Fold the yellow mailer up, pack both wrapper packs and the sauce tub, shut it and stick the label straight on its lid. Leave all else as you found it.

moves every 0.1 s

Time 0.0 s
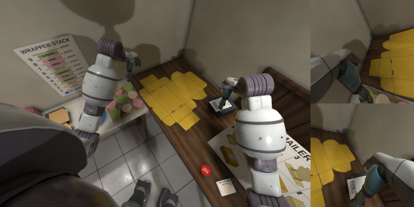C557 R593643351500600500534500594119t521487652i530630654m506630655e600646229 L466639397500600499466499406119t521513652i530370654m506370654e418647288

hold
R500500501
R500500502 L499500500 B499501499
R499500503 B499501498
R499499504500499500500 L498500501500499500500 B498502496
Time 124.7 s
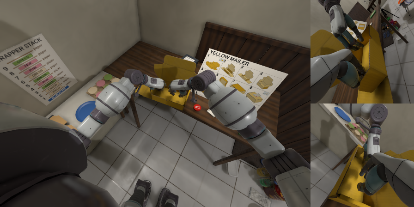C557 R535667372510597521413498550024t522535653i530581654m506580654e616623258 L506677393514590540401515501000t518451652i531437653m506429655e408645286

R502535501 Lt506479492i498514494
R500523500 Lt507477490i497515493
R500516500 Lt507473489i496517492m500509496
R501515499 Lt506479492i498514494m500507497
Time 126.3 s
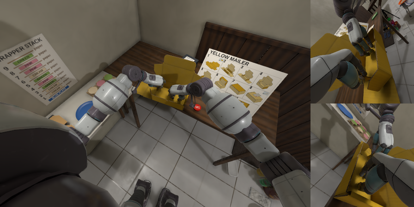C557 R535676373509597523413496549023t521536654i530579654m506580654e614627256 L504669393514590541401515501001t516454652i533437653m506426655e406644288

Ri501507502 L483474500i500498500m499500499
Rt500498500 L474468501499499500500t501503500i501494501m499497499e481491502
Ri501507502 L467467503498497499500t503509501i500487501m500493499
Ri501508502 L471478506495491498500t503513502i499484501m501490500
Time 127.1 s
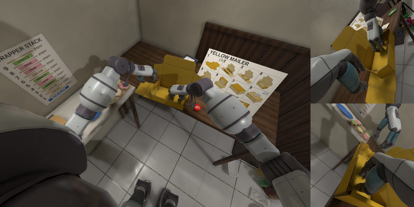C557 R535676373509597523413496549025t521534653i530579655m506580654e614627255 L487656396509595531406518472042t520474653i531411654m506410654e399641286

Rt501500500i501509502 L496503505492481496500i499498500
Rt500501500 L497504504492481497500
Ri501510502 L497504504492481497500
L498504504491481497500
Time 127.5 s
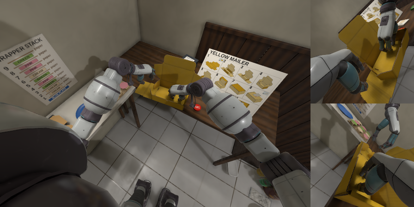C557 R535676373509597523413496549025t521535653i530580655m506580654e615627256 L486657396507597522418518446043t521474653i530410655m506409654e406646283

L498504504491481497500
L499504504492481497500
L499504504492481497500
L500505503492482497500e526510495
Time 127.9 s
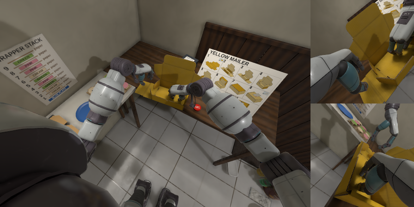C557 R535676373509597523413496549025t521535653i530580655m506580654e615627256 L485659397507599511436513425043t521474653i530410655m506409654e414650280

Ri501510502 L500505504492481497500
L499507503491481497500
L500506503492482497500
Ri500511502 L500504502495489498500
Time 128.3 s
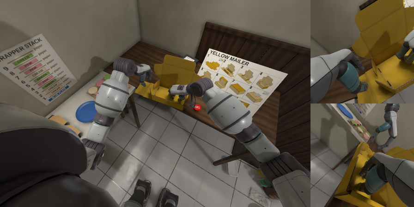C557 R535676373509597523413496549025t521535653i530580654m506580654e615627256 L485661397511599502457506410043t521474653i530410655m506409654e424653279

hold
hold
L500501502500500501500
Rt501500500i501511502
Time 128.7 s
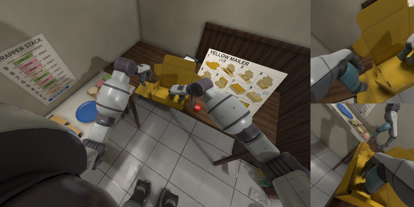C557 R535676373509597523413497549025t521535653i529580654m506580654e615627256 L485661397510599502459506409043t521474653i530410655m506409654e426653279

hold
L500509501
L500522500499499500500
R500511501 L502532499
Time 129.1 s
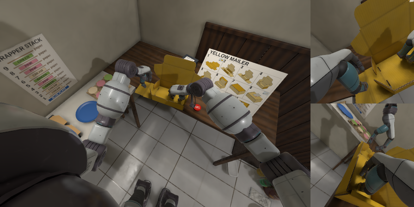C557 R535676373509597523413497549025t521535653i530581654m506580654e615627256 L485666397510599501459505409043t521474653i530410655m506409654e426654277

L506531498
L513523496500499500500
L520515493
Rt501500499 L524508491
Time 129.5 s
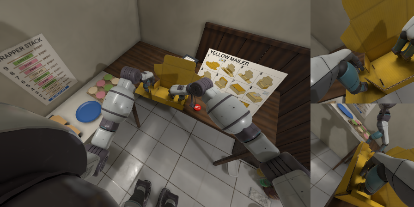C557 R535676373509597523413497549025t521535653i530580654m506580654e615627256 L491674394510599501460505408043t521474653i530410655m506409654e429655273

L525503490e500500498
L526502490e495499501
Rt500500501i501511503 L524502491
L523502491
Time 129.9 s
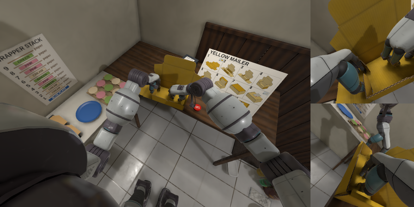C557 R535676373509597523413497549024t522535653i530580654m506580654e615627256 L501674390510600501460505408043t521474653i530410655m506409654e430656273

Ri501512503 L522501492t501501500e506502499
Rt500503499i500503501 L522501492e496499504
Rt500506499i500498500m500498500 L521502492i500499500e494498506
Rt500504499m500499500 L516501495t501501501
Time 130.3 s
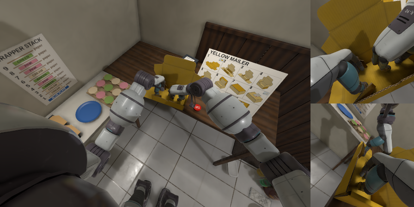C557 R535676373509597523413496549019t522539653i530578654m506579654e615627255 L509674386510600501460505408043t521474653i530410655m506410654e430655273

Rt499497500i500502500m500501500 L509501498
Ri500505501 L498500503t501501501
Ri500506501 L485500508
Rt500496501i501506502 L475500512
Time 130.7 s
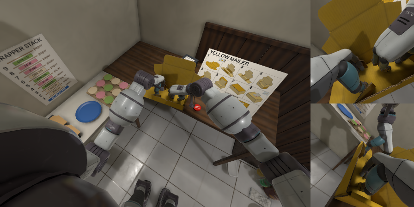C557 R535676373509597523413496549023t521537652i529579653m506581654e614627256 L506674387510600501460505408044t522475654i530409655m506410654e429655274

Rt500496501 L471501514
Ri501505502 L470498514t500501499
Ri501506502 L468493515t500500499i500501500
L464488509501500500500
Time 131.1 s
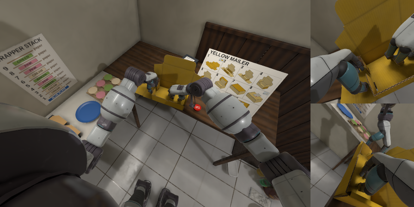C557 R535676373509597523413497549024t521535653i530579654m506581654e614627256 L494672393510599501460505408045t522475653i530410655m506410654e421653276

Rt501497501i501507502 L457485499503500499500
Rt501498501 L455486482504500498500t499500500
Ri500508502 L456488467505500497500
Ri500508503 L461494456506500498500
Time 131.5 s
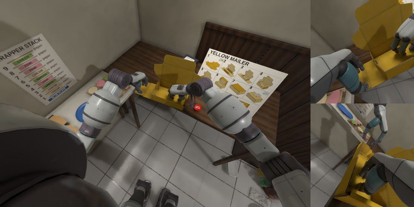C557 R535676373509597523413497549024t521535653i530579654m506581654e615627256 L477666384513599508460513409044t521475653i530410654m506410654e407651266

L466503450506500498500e468496431
Ri500509503 L471512448506500499500e475494426
L473520448505499500500
Ri501510502 L475527450505499501500
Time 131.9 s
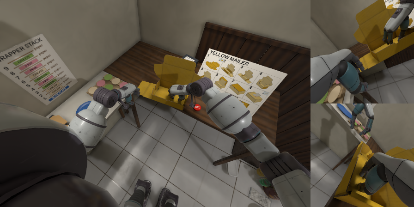C557 R535676373509597523413496549025t521534654i529579655m506581654e615627256 L464670364514598517461521410044t521475653i530410654m506409654e395649239

L477533452505499501500
Rt501500500 L479538455504499502500
Ri501510502 L482541457503499503500
Ri501511502 L486534467503499503500
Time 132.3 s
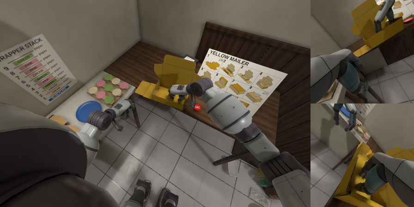C557 R535676374509597523413496549025t522534654i530579655m506581654e615627256 L456685346511597523461525411044t521475653i530410654m506409654e391642212

L493519483
hold
Rt500500499 Li500499500
hold
